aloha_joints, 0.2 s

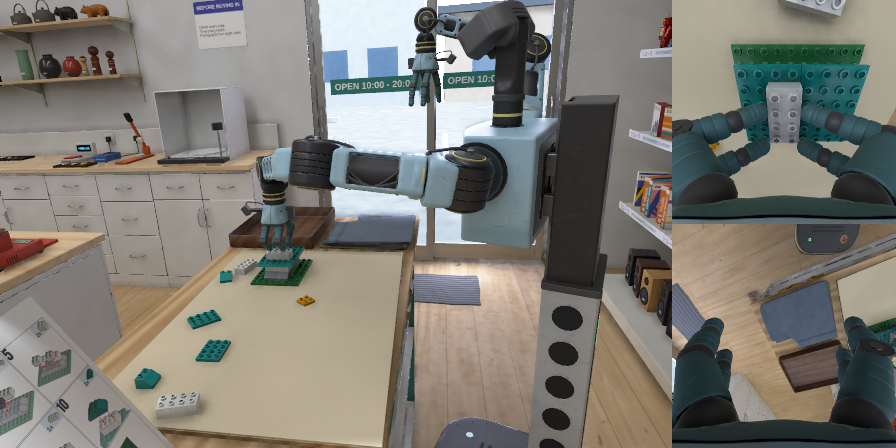R joints 2 140 27 92 -36 107 112, 359 -310 426, 0 0 -100, 0 100 0, 112, tips 19 -66 131, 19 66 131, -19 66 131, -19 -66 131. L joints 101 29 -111 71 -76 78 -30, 574 178 83, 1 0 -100, 36 -93 0, 25, tips 19 21 109, 19 -21 108, -19 -21 109, -19 20 108. Torso joints 650. Base. Camera -171 1040 518, 52 -80 -31, -85 -53 -6
[1.767, 0.503, -1.940, 1.242, -1.324, 1.368, -0.523, 0.23, 0.019, 0.021, 0.109, 0.019, -0.021, 0.108, -0.019, -0.021, 0.109, -0.019, 0.020, 0.108, 0.034, 2.439, 0.468, 1.605, -0.627, 1.870, 1.963, 1.00, 0.019, -0.066, 0.131, 0.019, 0.066, 0.131, -0.019, 0.066, 0.131, -0.019, -0.066, 0.131, 0.650, 0.000, 0.000, 0.000]

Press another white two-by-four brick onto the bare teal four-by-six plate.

[1.767, 0.502, -1.940, 1.242, -1.323, 1.369, -0.522, 0.23, 0.019, 0.021, 0.109, 0.019, -0.021, 0.109, -0.019, -0.021, 0.108, -0.019, 0.021, 0.109, 0.034, 2.439, 0.467, 1.605, -0.627, 1.869, 1.964, 1.00, 0.019, -0.066, 0.131, 0.019, 0.066, 0.131, -0.019, 0.066, 0.131, -0.019, -0.066, 0.131, 0.650, 0.000, 0.000, 0.000]
